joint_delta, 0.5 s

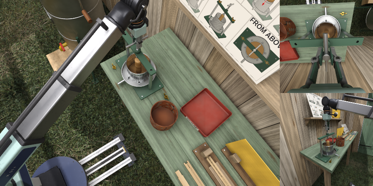R joints -16 108 204 216 0 -108 15, 856 227 297, 0 0 -100, -1 100 0, 18. Torso joints 583. Base. Camera 617 -218 1003, 17 32 -93, 86 -52 -2

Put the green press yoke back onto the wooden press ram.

R500493498498500507500491 B500500500
